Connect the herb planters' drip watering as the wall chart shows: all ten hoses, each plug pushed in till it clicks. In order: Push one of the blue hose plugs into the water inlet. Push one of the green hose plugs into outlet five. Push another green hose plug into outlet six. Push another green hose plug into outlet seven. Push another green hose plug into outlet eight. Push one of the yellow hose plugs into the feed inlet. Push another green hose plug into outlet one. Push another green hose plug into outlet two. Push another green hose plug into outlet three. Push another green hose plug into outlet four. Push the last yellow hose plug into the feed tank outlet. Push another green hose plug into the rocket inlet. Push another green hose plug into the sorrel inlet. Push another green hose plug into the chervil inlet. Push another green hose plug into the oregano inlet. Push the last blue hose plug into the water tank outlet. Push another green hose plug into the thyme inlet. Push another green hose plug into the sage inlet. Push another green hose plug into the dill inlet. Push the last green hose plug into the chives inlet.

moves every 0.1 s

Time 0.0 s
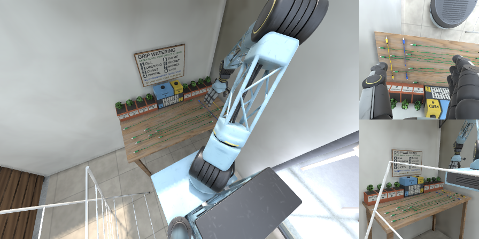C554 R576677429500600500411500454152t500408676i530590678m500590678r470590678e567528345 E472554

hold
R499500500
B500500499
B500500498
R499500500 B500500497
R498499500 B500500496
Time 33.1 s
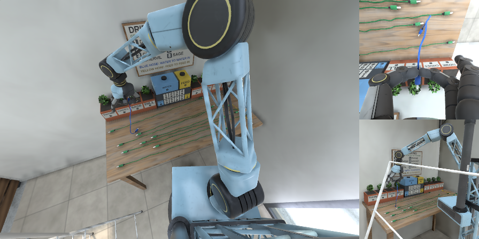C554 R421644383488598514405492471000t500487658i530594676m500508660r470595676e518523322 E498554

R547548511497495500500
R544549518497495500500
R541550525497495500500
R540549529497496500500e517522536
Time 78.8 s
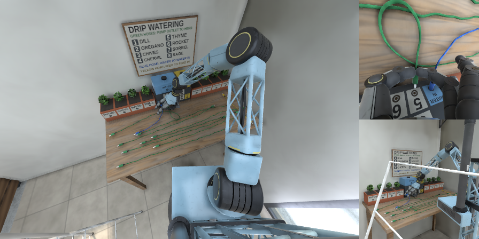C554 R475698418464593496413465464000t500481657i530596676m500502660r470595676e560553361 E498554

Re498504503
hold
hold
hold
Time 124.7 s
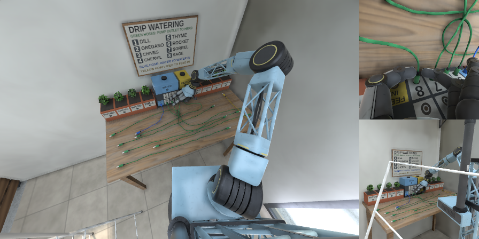C554 R508696439462593500416466458013t500481658i530618662m500517660r470618662e588564361 E498554

R505497491t500497500i500509493m500504501r500509493
R513492484t500499500
R525485477500500499500
R542479479501500498500m500499500
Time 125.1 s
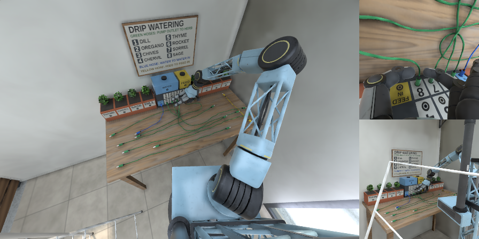C554 R515691432463593501416467457017t500479658i530625657m500519660r470625657e591559356 E498554

R554478486502500497500
R562481498502501496500
R565484508502501496500
R564490516502501495500
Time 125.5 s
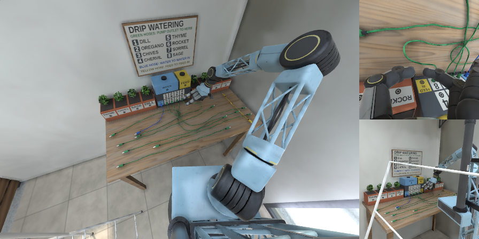C554 R540684432468595504414473457016t500479658i530625657m500518660r470625657e602551344 E498554

R564493523502501495500
R562495526502501494500
R561498529503502494500
R559501531503502494500
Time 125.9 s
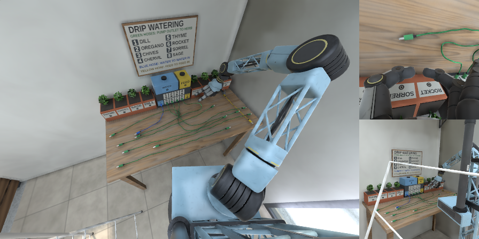C554 R566682442475597508411481458016t500479658i530625657m500518660r470625657e608553342 E498554

R559503533503501495500
R559506534503501495500
R558508534504501495500
R557512533504501494500
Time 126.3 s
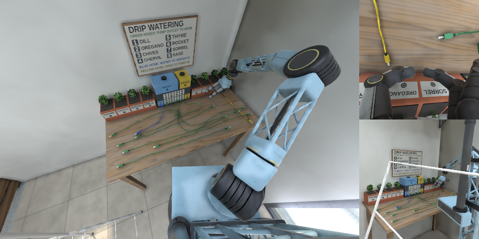C554 R590685456481597512410488458016t500479658i530625657m500518660r470625657e613561345 E498554

R555515531503501495500
R545517525502501496500
R533515517
R517510509
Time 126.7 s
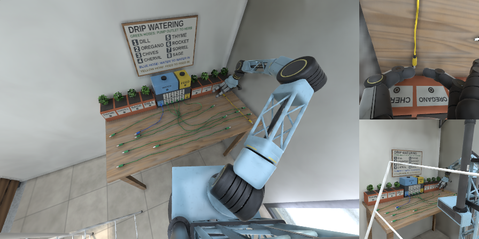C554 R607691465485598514409492458016t500479658i530625657m500518660r470625657e617573350 E498554

hold
hold
hold
hold
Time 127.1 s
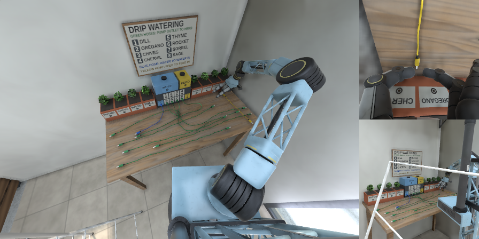C554 R608691466486598514409493459016t500479658i530625657m500518660r470625657e617574351 E498554

hold
R501509496
R503519493500501500500e508507498
R503527494
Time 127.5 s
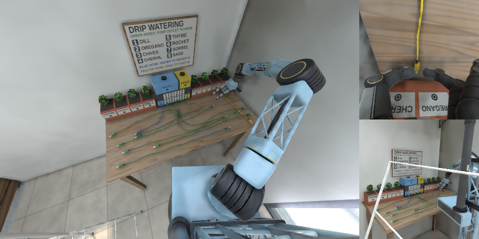C554 R608697464486598514409493459016t500479658i530625657m500518660r470625657e618575350 E498554

R502526497
R500521499
R500514499
R501506500
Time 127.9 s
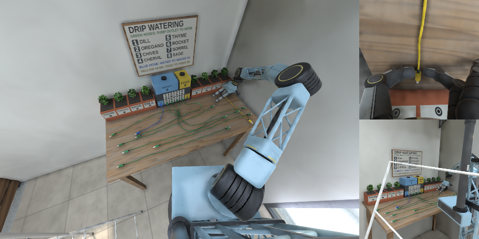C554 R609704464486598515409493459015t500479657i530625657m500518660r470625657e619579352 E498554

R500504499t500500501
hold
Rm500498500
Rt500503502m500495500
hold
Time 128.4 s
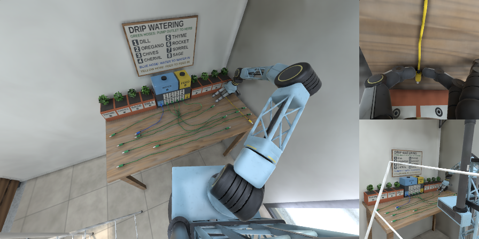C554 R609704464486598515409494459013t500480657i530625657m500517660r470625657e619579352 E498554

Rt500503501m500495500
Rt500503501m500495500
Rt500503501m500498500
Rt500499500m500498498
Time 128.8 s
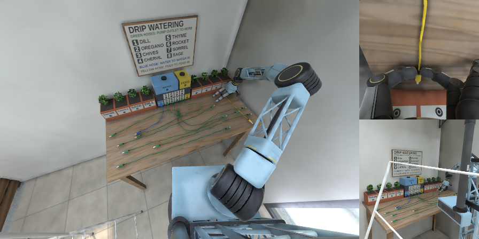C554 R609704464487598515409494459005t500484657i530625657m500512660r470625657e619579352 E498554

Rt500502498i500497503m500493495r500495504
Rt500506496i500493506m500487492r500493506
Rt500507497i500492507r500493506
Rt500508497i500492506m500488494r500492506
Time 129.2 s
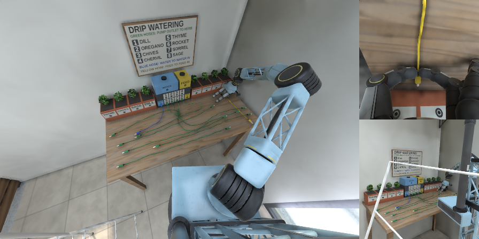C554 R609704464486598515409494459001t500484655i530620662m500508657r470619662e619579352 E498554

Ri500492506r500492506
Ri500492506m500488494r500492506
Rt500508497i500492506r500492505
Rr500492505
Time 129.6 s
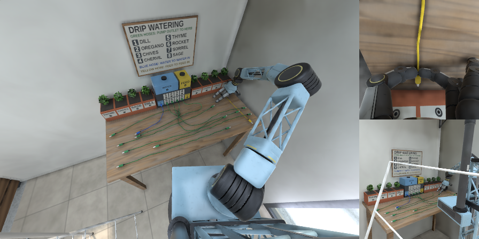C554 R609704463486598514409493459000t500484656i530616664m500508658r470610669e620580352 E498554

R499500500i500492506r500493504
R499488500m500487493r500492504
R499472501
R499451502t500507497m500489495r500494503
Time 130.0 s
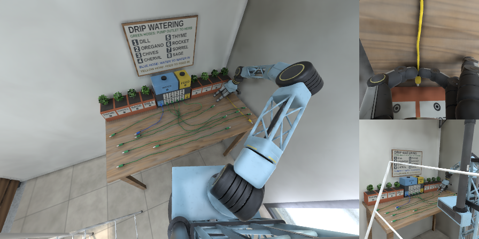C554 R608699463486598514409493459000t500485657i530609669m500508658r470600674e619577351 E498554

R498438502t500505498i500498501m500493497r500494503
R498432502m500494497
R498432502500499500500t500506498m500492496r500497501
R498432502t500507497i500498501m500490495
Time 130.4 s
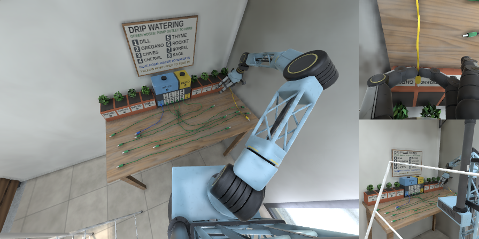C554 R608673464486598515409493459000t500485657i530607671m500508659r470595677e616564345 E498554

R497432502501498500500t500508496i500496502m500488493
R497432502502497499500t500509495m500487492
R496433502504497499500t500510495i500496502m500485491
R495433502505498498500i500496502e491476483
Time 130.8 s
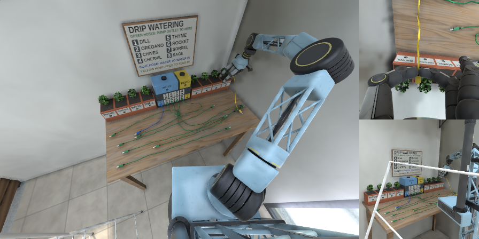C554 R607645465487597518410496456000t500486658i530603673m500508660r470594676e611553339 E498554

R493434502506498498500i500496502
R490441502505498498500t500507496i500496502m500489494
R484453501t500504498m500493497r500501500
R477474498499500501500t500503499i500500499m500495498r500505498
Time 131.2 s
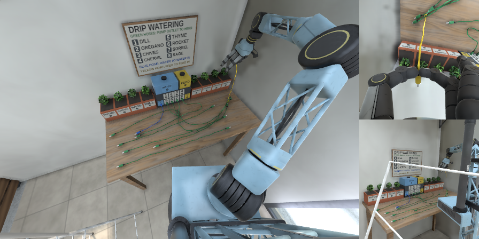C554 R603621466489596524411501454000t500486658i530598675m500509660r470594676e606544334 E498554

R469495492496500502500t500504498i500502499m500494497r500505497
R464521481493500503500i500501499m500492496r500503498
R462536473491500504500t500505497i500499501r500499500
R463544468491501505500t500506497i500497501m500491495
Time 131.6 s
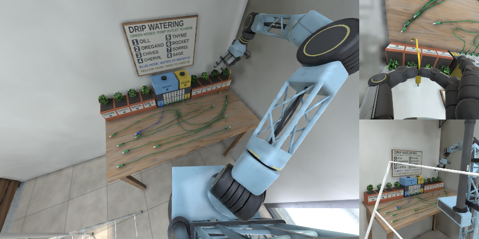C554 R589626459485598516411494454000t500485658i530599674m500509660r470598674e603541333 E498554

R465546467492502506500t500506496m500490494
R465548467493502506500t500507496i500499500
R464548469493502507500i500501499m500489494r500501500
R462548475494502507500t500508496i500502499m500488493r500502499
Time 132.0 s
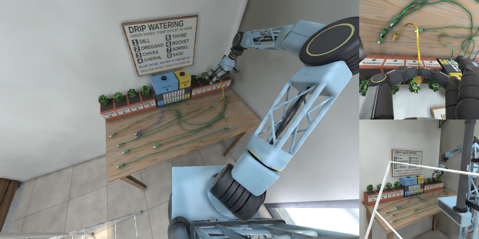C554 R574645446478597507411483458000t500486658i530597675m500509660r470597675e604541332 E498554

R459548480494502507500i500503499m500487493
R457548487494501506500t500507496m500488494r500502499e504520520
R454548492494501506500t500505497i500504498m500492496r500504498
R453548495495502506500t500504498i500507496m500494497r500508496
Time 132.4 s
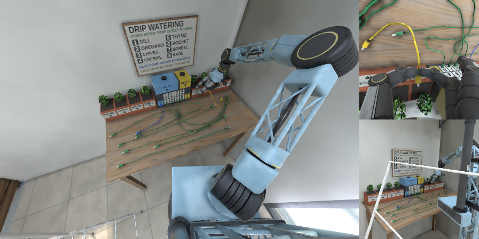C554 R556665440469595500412472462000t500486658i530600674m500508661r470600673e605548339 E498554

R453547495497502505500i500509495r500510495
R453547495498501503500i500509495r500509495
R453547495t500505497m500492496r500505497
R454545496
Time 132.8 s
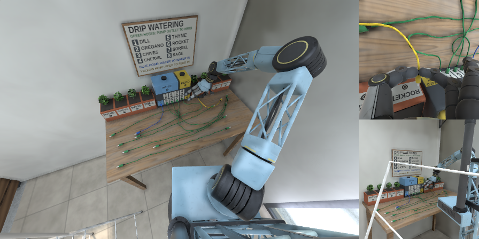C554 R536685438465594496413466465000t500486659i530610668m500509661r470610668e600558351 E498554

R458540496501500501500t500506497i500499500m500491495r500499500
R469529497
R481517498t500504498i500498501m500494497
R491507499i500502499r500502499
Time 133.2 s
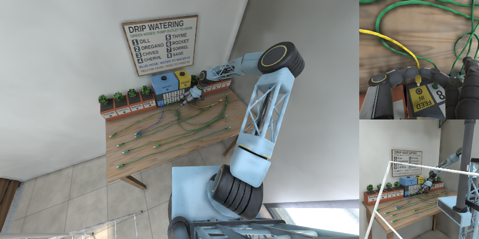C554 R523698436464593497413465465000t500486659i530609668m500509661r470609668e594564358 E498554

Ri500503498r500503498
Ri500501499m500493496r500501499
Rt500505497i500496503m500492496r500496503
Ri500492505m500493496r500493504
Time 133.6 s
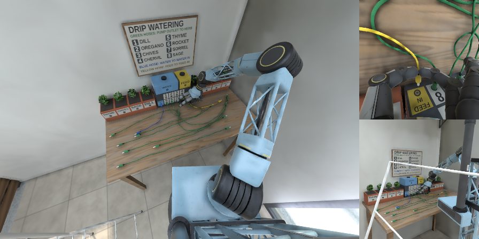C554 R522699437464593497413466465000t500485659i530610668m500509661r470610668e594564359 E498554

Rt500504497i500494504m500494496r500494504
Ri500497501r500497502
hold
hold
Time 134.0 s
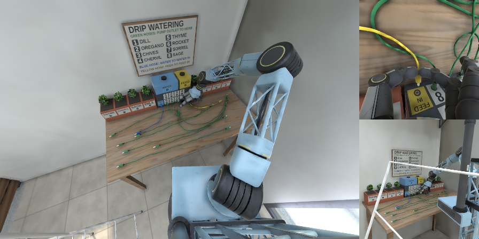C554 R522698437464593497413466465000t500485658i530604671m500509661r470605671e594564359 E498554

Rt500505497i500498502m500492496r500497502
R500499501i500495503r500495503
R500498503500501500500i500493504r500494503
R499497504501502500500
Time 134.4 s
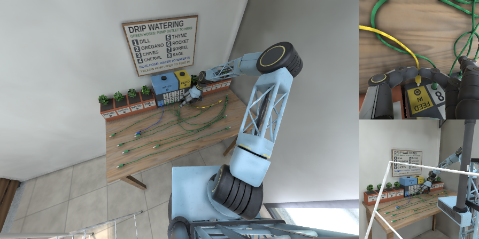C554 R522698437464593497413466465000t500486658i530600674m500509661r470601674e594564359 E498554

R499497505i500495502r500496502
R499496504501501500500r500496502
R500497505501502501500
R500497505
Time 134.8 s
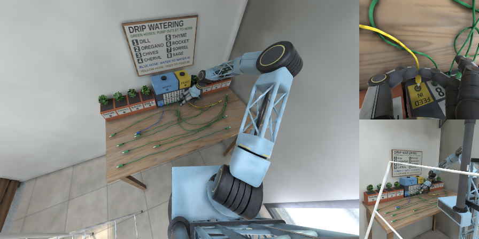C554 R522697439464593500412466467000t500486658i530595676m500509661r470596676e593563358 E498554

R499499505
R497500505
R497500505
R498499504501498500500
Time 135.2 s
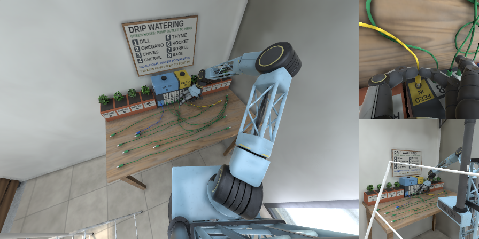C554 R521697441463593500412465467000t500486658i530595676m500509661r470596676e593564359 E498554

R498498504501496500500
R497497504502495500500t500506497i500499501m500491495r500499500
R496496505502495501500t500507496m500489494
R495496506502496501500t500508495m500488493
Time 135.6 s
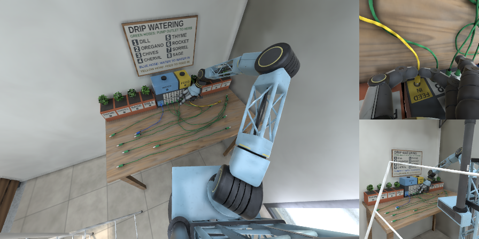C554 R520696442463593500414466461000t500485659i530595676m500508660r470595676e593565360 E498554

R496498506501496501500t500508495
R495498507t500506497i500504498m500492496r500504498
R495498509501498500500t500505497i500510495m500495497r500510495
R495497510502499500500i500513493r500513493
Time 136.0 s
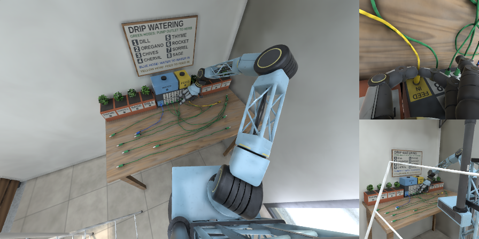C554 R519696444463593498416465458000t500485659i530598675m500508660r470598674e593567361 E498554

R494498510i500512493m500494497r500512493
R494498509i500509494r500509495
hold
Rt500506497i500502499m500492496r500501499
